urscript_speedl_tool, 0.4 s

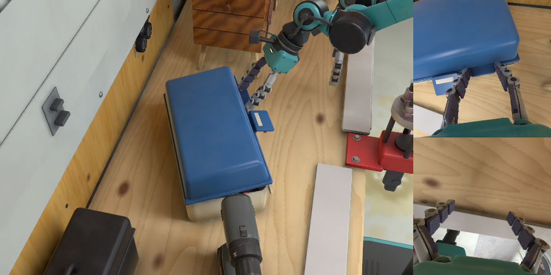R 355 942 1074, 0 100 0, 24 0 97, 116. L 93 866 903, -52 85 -11, -20 0 98, 60. Camera 1004, -1 75 66, 100 2 0

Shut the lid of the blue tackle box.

speedl(in_tool([0.000, 0.000, 0.000, 0.00, 0.00, 0.00]), a=5) # right
rq_move(0) # right
speedl(in_tool([-0.020, 0.001, 0.025, 0.00, -0.02, 0.00]), a=5) # left
rq_move(146) # left
